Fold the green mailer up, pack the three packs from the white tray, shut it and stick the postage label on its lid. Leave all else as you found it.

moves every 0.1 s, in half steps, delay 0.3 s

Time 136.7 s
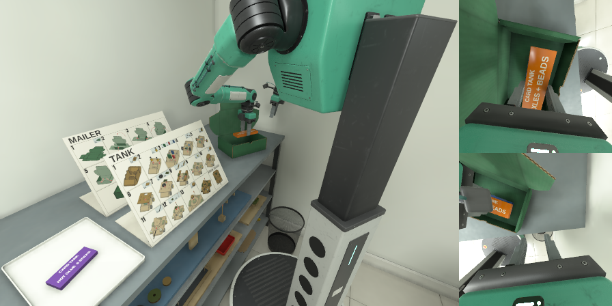C526 R571587556487599508545499589037e657483544 L531609539499600500554500416044e477537465

L497534496
L499554494
L499566496
L498556498
L499538496
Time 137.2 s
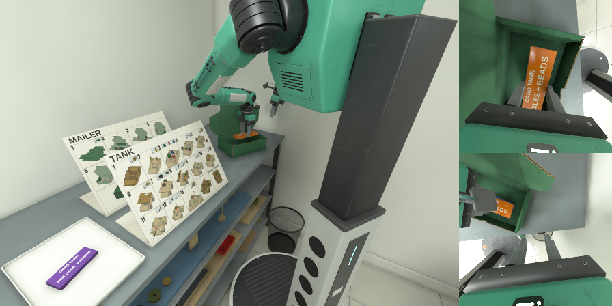C526 R571587556487599508545499589037e657483544 L531613539499600500554500416044e478539465

L499522496
L499514496
L499506496
L498502498500500500516
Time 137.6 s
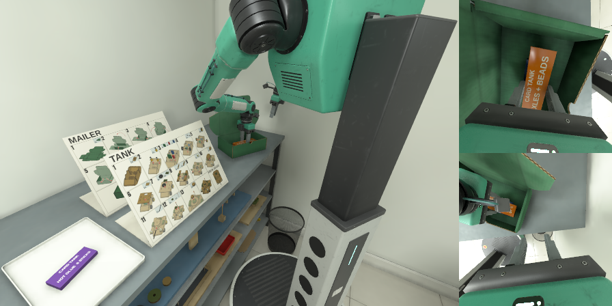C526 R571587556487599508545499589037e657483544 L531625539499600500554500416044e483543464

L498498498
hold
hold
hold
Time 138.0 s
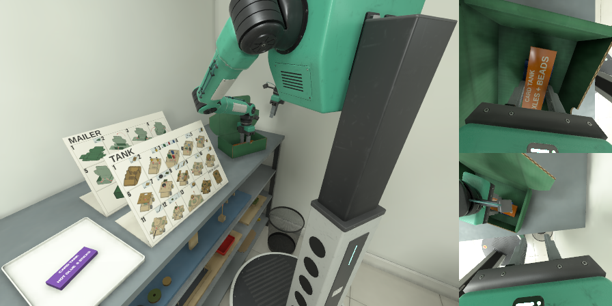C526 R571587556487599508545499589037e657483544 L531627539499600500554500416047e484544463

hold
L500474498e491486507
L499442496e477474509
L493404493
L486376486
